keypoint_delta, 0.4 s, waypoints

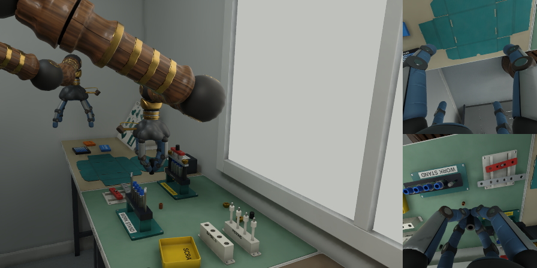R -170 361 1115, 1 100 1, 45 -1 89, 12, tips 0 -14 178, 16 0 178, 0 18 178, -16 0 178. L -610 280 1529, 0 100 0, 88 0 -48, 195, tips 0 110 179, 110 0 179, 0 -110 179, -110 0 179. Camera 520, 1 20 98, 100 -4 0

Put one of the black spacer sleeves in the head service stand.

R442464440508500507491501488t500510494i485500491m500486492r514500492 L500500500500500500500500500
